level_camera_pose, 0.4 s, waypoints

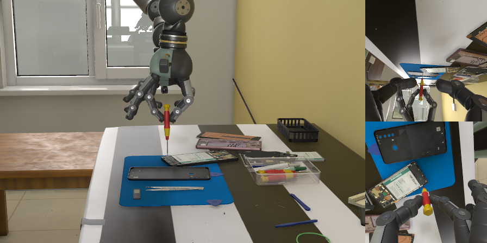R -33 248 1149, -9 100 -2, -99 -8 8, 5, tips 0 -12 144, 23 78 145, 0 11 146, -23 78 145. L -35 266 1324, 4 70 -71, 100 0 6, 29, tips 0 25 129, 23 -102 129, 0 -22 131, -23 -103 129. Base. Camera 1051, 0 22 97, 100 0 0
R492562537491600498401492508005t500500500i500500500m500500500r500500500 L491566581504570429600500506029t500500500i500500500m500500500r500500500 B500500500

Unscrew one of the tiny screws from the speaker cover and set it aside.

R492561537491600498401492508000t500519491i500500499m500472484 L491566581504571429600500505029t500501500r500501501 B500499500
